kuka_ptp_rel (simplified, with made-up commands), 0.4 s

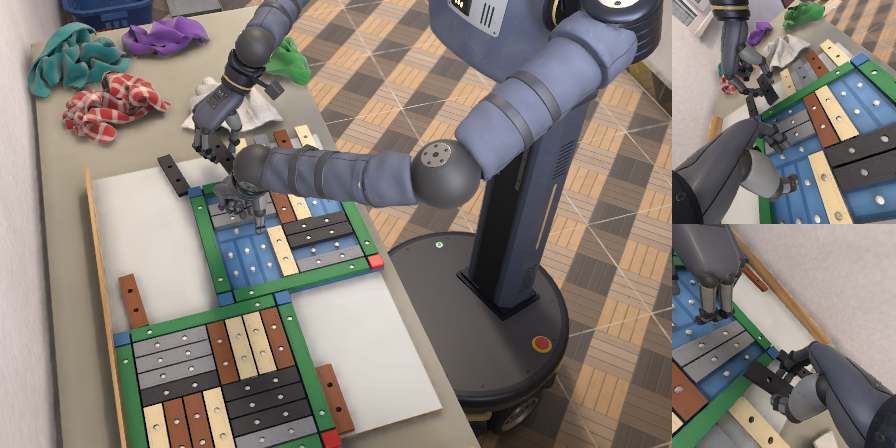R joints 8 51 -31 114 23 -63 45, 471 -283 815, -2 0 -100, 100 -2 -2, 23, tips 15 27 124, 23 65 125, 6 64 125, -10 41 57, -21 41 52. L joints 68 5 -97 63 96 -48 -45, 509 -98 807, 1 10 -99, 9 99 10, 38, tips 15 -21 124, 24 -75 126, 6 -74 126, -10 -40 66, -21 -39 59. Torso joints 735. Base. Camera 909 758 1810, -38 -56 -74, -83 56 0

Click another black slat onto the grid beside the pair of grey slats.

R: PTP_REL {A1 5.78, A2 -0.48, A3 -5.27, A4 -2.37, A5 8.39, A6 4.72, A7 -14.13}
R: GRIP(7.8)
R: SET_thumb({thumb_x 0.6, thumb_y 5.1, thumb_z -2.4})
R: SET_index({index_x -0.3, index_y -1.6, index_z -0.1})
R: SET_middle({middle_x 0.1, middle_y -2.3, middle_z -1.9})
R: SET_ring({ring_x -0.8, ring_y 1.7, ring_z -1.5})
L: PTP_REL {A1 1.17, A2 16.23, A3 -2.91, A4 17.10, A5 -10.02, A6 9.77, A7 20.53}
L: GRIP(35.7)
L: SET_index({index_x 0.2, index_y 1.0, index_z -0.1})
